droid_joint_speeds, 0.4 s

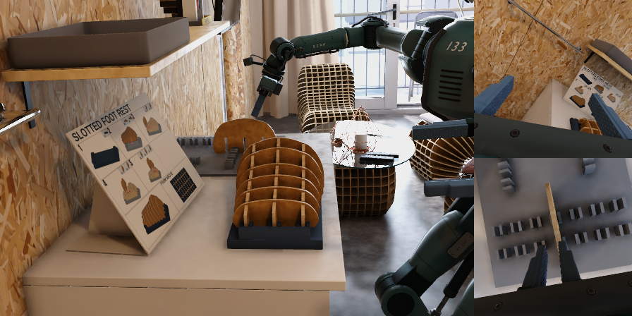R joints 116 80 -120 95 -97 63 27, 498 -498 145, 41 -8 -91, -18 -98 0, 18. L joints -9 32 69 119 -86 74 -12, 354 508 298, 97 -23 -7, -19 -92 35, 110. Torso joints 311. Base. Camera 646 1229 546, -4 -95 -30, -100 6 -5

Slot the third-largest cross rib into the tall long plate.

[-0.02, 0.00, 0.00, -0.05, 0.02, -0.02, -0.06, 0.84, 0.00, 0.00, 0.00, 0.00, 0.00, 0.00, 0.00, 0.00, 0.000, 0.000, 0.000, 0.000]
